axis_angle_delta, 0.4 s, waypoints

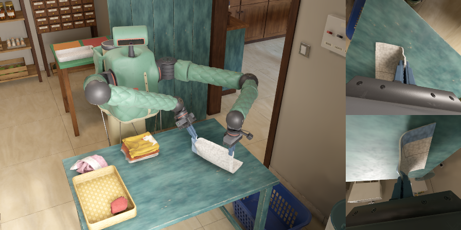R 628 117 149, 63 23 -75, -34 94 0, 3. L 853 201 155, 0 0 -100, 34 -94 0, 3. Base. Camera 1937 -736 1282, -74 40 -54, 48 87 -1

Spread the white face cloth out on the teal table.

right position: 1.3 -3.7 -3.4; rotation: 0.25 0.87 0.42 0.7; gripper: 0.2
left position: 1.3 -3.7 -3.5; rotation: -0.25 -0.89 -0.37 0.1; gripper: 0.0
base: 0.0 0.0 0.0
